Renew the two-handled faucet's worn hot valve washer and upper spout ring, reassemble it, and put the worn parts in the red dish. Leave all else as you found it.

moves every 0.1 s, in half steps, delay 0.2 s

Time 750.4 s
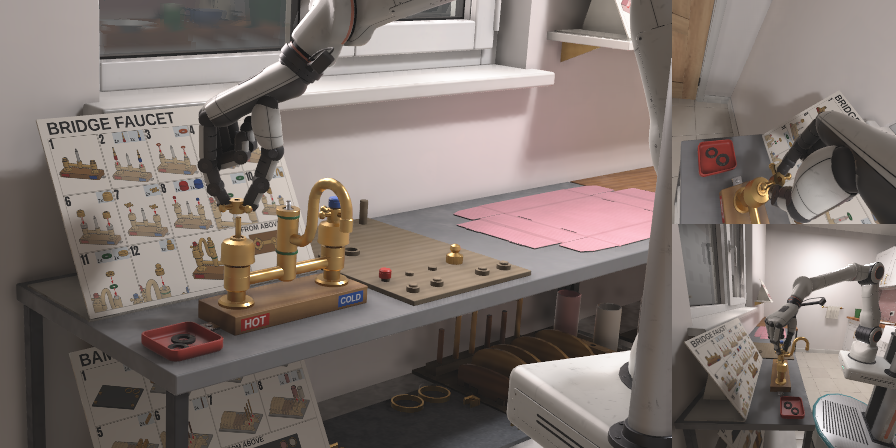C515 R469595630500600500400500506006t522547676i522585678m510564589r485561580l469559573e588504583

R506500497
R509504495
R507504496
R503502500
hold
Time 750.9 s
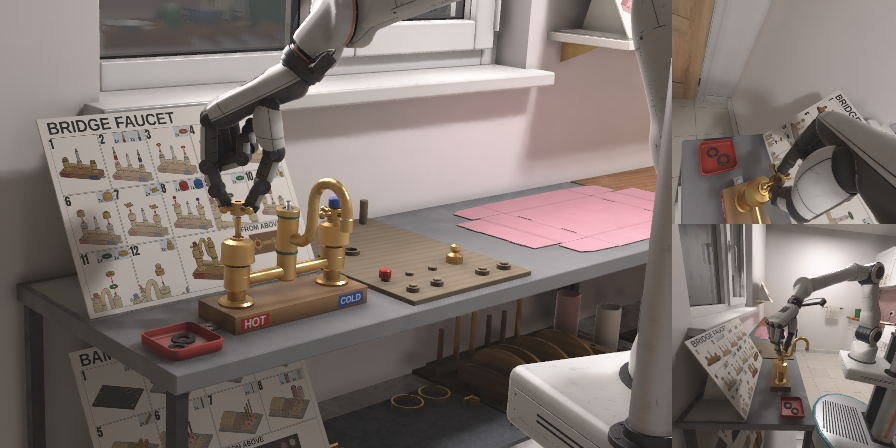C515 R469596630500600500400500506006t522547676i522585678m510564589r485561580l469559573e589504583

R500500500
R502498496
hold
R504498496
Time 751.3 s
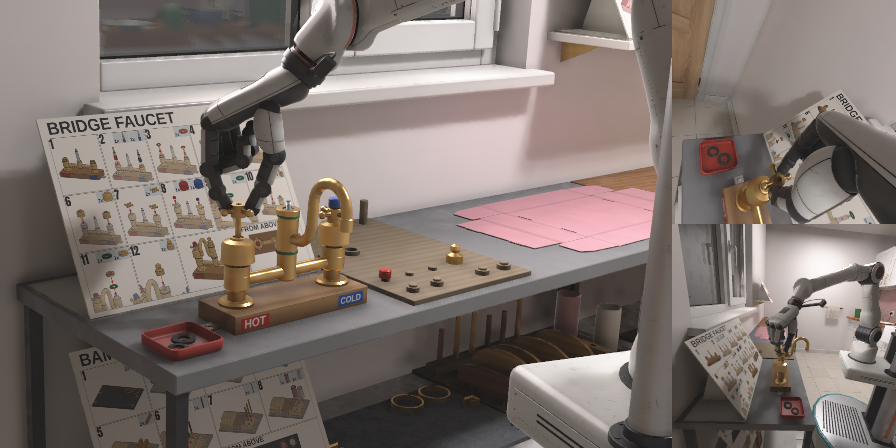C515 R469597630500600500400500506006t522547676i522585678m510564589r485561580l469559573e588504583

R504500499
R506500500
hold
R504498502
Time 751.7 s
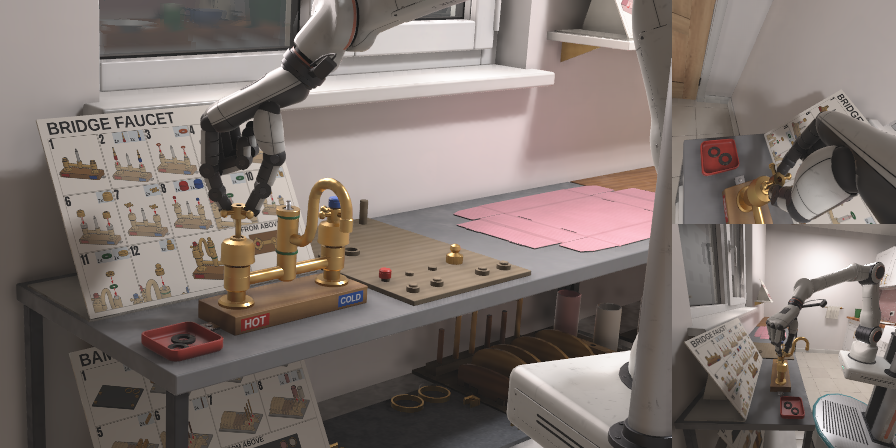C515 R469597629500600500400500506006t522547676i522585678m510564589r485561580l469559573e589504582

R503500503
hold
R500498500
R500500500
